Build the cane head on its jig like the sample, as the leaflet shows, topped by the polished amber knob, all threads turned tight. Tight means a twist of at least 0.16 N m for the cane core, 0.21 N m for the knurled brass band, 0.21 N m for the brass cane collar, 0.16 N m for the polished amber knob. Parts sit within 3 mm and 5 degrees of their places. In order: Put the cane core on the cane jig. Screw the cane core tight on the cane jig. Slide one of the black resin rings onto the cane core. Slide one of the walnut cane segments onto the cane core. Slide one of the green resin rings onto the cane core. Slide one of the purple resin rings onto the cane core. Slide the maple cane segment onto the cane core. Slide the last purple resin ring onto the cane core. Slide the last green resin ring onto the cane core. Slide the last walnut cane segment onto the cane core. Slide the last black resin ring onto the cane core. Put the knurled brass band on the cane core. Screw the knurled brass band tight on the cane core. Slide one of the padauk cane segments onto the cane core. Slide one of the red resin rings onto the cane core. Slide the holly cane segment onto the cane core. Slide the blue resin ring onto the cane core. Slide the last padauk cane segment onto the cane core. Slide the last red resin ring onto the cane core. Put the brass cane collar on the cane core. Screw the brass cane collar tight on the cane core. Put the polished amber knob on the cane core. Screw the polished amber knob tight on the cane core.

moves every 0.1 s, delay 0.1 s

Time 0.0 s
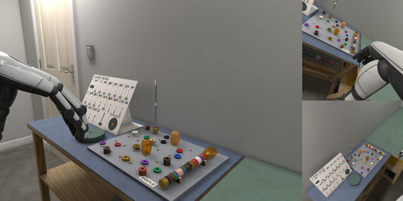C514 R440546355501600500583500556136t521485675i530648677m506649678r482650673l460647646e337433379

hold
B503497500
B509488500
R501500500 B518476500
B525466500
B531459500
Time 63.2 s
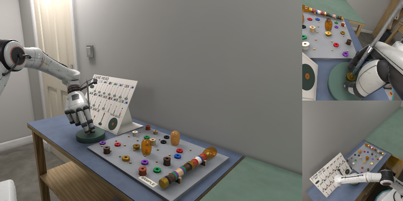C514 R424594494526596502533493406037t522537676i533595678m509595678r486558586l469557577e377504425

R500499495499457500500t498498500r500500503l501500502
R501499495499458500500r500500503l501500502
R501499496500458500500t498500500l501500502
R501500496500460500500t497500500l501500502
R502500496500461500500t498501501l501499501
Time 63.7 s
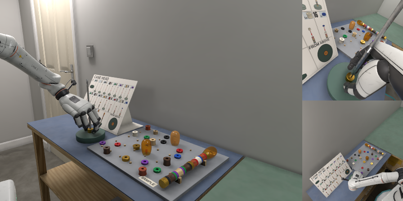C514 R424594494516597520591493459040t522535676i533596678m509595678r486557593l469556583e372489398

R503500496501463500500t497501501l500499501
R502500496501465500500
R502501497500466500500
R502501497500471500500
R503501497500475500500t496499500l501500500
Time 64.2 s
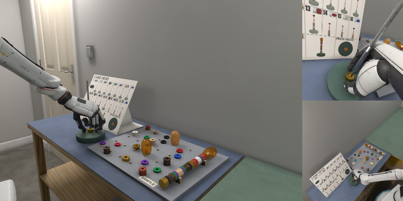C514 R424594494499597526596494528037t523537677i533596678m509595678r486557594l469555584e371485376

R503501497501479500500t495499500
R502501498501483500500t495498500
R502501498501487500500
R503501498501490500500
R502502498500491500500t497498500
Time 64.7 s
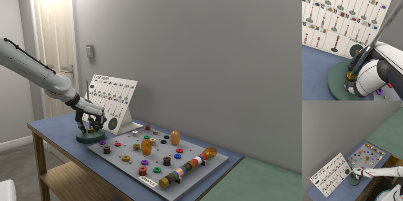C514 R424594494489596524579494561037t521538677i533596678m509595678r486557594l470555584e370485372

R502501498500492500500
R502501498500492500500
R502501499500492500500
R501501499501491500500
R501501499501490500500t497498499
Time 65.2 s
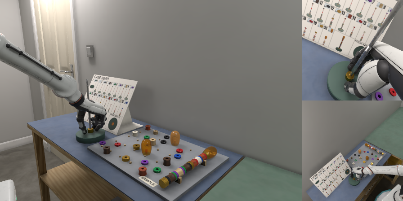C514 R425594494485597522569494573038t520537677i533596678m509595678r486557594l470555584e371485373

R501501499500489500500
R502501500500487500500
R501501501501484500500t499500500
R501501501501481501500t502503500i500498500m500499500r500500499
R502500501501477501500t502509499i500495499m500496499r500500496l500501497
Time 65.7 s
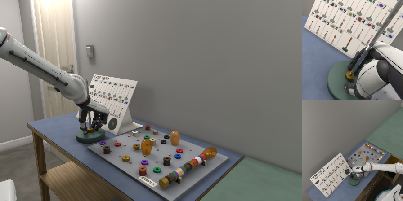C514 R425594494481597518550494587039t520535676i533596678m509595677r486557594l470555584e374485377

R503500502501471501500t501515497i499492498m500494498l501500496
R502500503501467501500i499495499r500500496l501501496
R501499502501464501500t499494502i500505501m500504502r500500503l500500502
R502498502501461502500t499490502i501507501r500500503
R502498503500459502500t498489503i501506501
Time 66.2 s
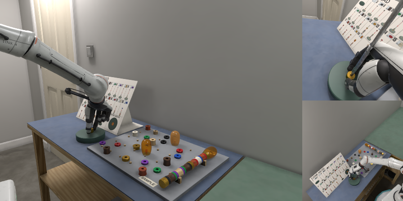C514 R425594494475597505496494600024t523545675i533590677m509590676r486557590l470556581e386488389

R501499503500459502500t499496501r500500501l501499502
R500500502499459502500r500500501
R499500502499458502500t500502499i500499500
R498500502499459502500
R498500502499460502500
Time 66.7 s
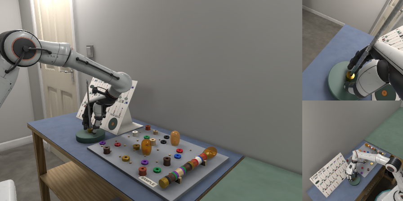C514 R425594495479597486426494567038t521536677i534596678m509595678r486557594l470555585e403502410

R498499501498468502500
R498499501498478501500
R499499500498488501500
hold
hold
